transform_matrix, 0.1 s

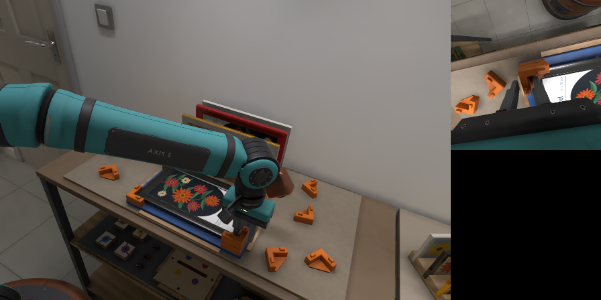R 446 -536 73, 1 -1 -100, 3 100 -1, 29. Camera -10 -648 645, 76 31 -57, 42 -90 8
matrix: -0.999 0.031 0.013 0.446 0.031 0.999 -0.011 -0.536 -0.013 -0.011 -1.000 0.073; gripper: 0.029

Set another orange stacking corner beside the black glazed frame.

matrix: -1.000 0.013 0.012 0.446 0.013 1.000 -0.010 -0.539 -0.012 -0.010 -1.000 0.095
